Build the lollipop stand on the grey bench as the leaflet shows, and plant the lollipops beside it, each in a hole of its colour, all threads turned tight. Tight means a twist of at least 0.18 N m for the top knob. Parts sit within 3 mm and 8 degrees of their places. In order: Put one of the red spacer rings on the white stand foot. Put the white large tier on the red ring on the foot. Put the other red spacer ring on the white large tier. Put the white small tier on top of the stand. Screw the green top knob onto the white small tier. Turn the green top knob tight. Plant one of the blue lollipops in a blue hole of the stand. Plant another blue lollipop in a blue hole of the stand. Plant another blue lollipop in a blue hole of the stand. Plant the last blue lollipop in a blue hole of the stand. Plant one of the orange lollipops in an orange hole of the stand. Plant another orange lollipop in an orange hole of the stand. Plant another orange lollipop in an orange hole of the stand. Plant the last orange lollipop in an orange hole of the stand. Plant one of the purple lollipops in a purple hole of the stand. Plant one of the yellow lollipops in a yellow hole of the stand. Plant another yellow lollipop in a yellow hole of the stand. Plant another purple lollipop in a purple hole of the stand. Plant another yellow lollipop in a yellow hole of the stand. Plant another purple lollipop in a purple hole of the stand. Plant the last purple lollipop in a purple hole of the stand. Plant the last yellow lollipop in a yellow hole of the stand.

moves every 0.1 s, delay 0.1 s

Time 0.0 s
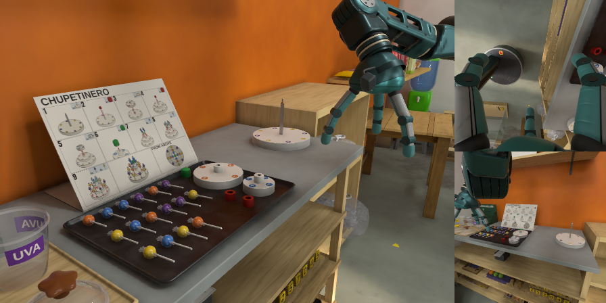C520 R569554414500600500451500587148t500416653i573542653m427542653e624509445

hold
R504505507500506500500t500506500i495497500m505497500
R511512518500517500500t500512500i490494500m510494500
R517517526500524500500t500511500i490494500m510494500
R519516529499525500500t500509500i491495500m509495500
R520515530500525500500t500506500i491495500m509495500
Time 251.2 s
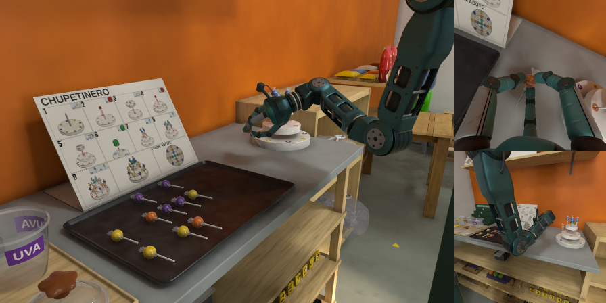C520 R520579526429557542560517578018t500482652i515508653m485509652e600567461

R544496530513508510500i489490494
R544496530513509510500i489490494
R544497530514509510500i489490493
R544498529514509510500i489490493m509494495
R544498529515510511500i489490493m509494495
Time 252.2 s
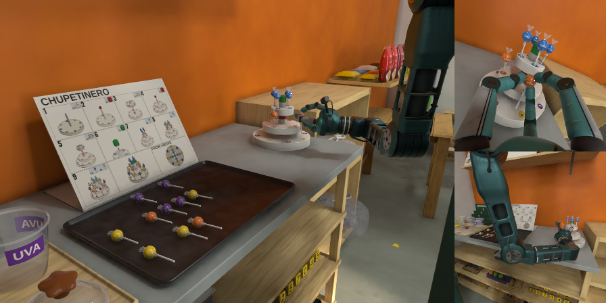C520 R567577558440494580580507560018t500482652i514508653m485509652e609568458

R507511505505504503500i489490493
R501507501i489490493m509494496
Ri489490493m509494496
R500501500i489490493m508494496
Ri489490493m509494495
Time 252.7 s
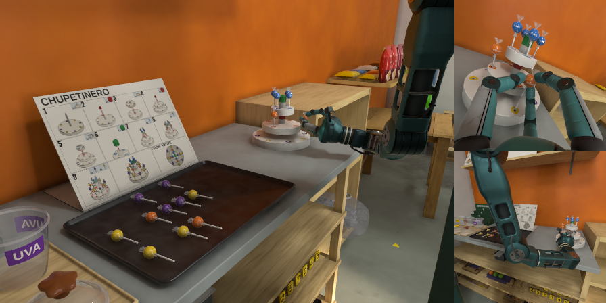C520 R570581560445486582582507557018t500482652i514508653m485509653e610568461

Ri489490493m509494495
Ri489490493m509494495
Ri489490493m508494495
Ri489490493m508494496
R500502501i489490493m508494496
R500504502i489490493m508494496
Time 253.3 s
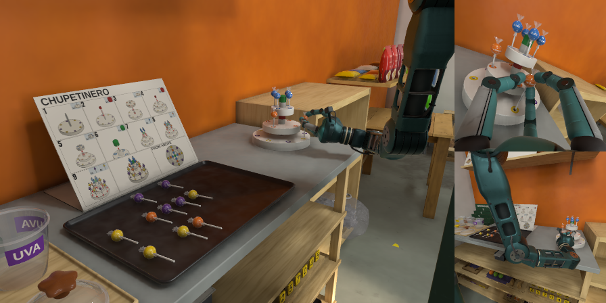C520 R570581560445486582582507557018t500482652i514508653m485509652e610568461

R500505503i489490493m508494496
R500505501i489490493m508494496
R500505500i489490493m508494496
R500506500i489490493m508494496
R500506500i489490493m508494496
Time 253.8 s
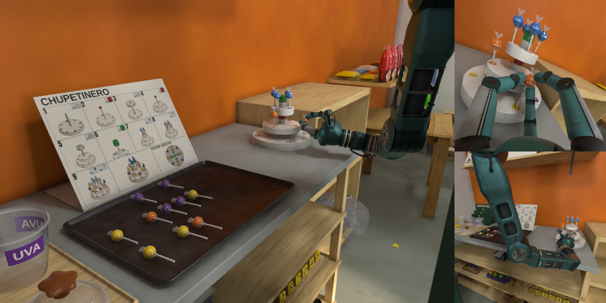C520 R570584561445486582582507557018t500482652i514508653m485509652e610567463

R500505500i489490493m508494496
R500505500i489490493m508494496
R500504500i489490493m508494496
Ri489490493m508494496
Ri489490493m508494496
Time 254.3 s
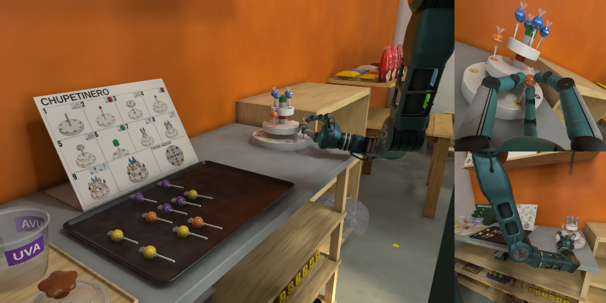C520 R570587561445486582582507557018t500482652i514508653m485509652e611567465

Ri489490493m508494496
Rt500508497i491491494m507495496
Rt500503499i496496498m503498499
Rt500499500i501500500m499500500
hold
Rt500499500i501501500m498501500
Rt500498500i502501500m498501500
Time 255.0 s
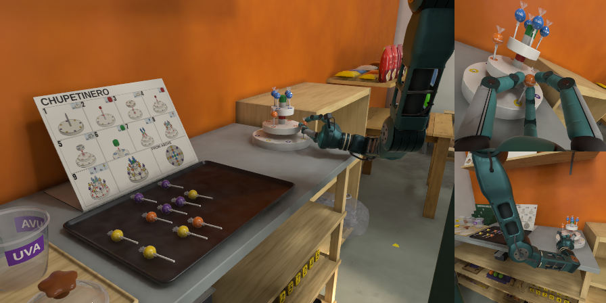C520 R570587561445486582582507557021t500480653i516509653m484509653e611567465

Rt500496500i503502500m497502500
Rt500497500
Rt500500499
hold
Rt500501500i502501500
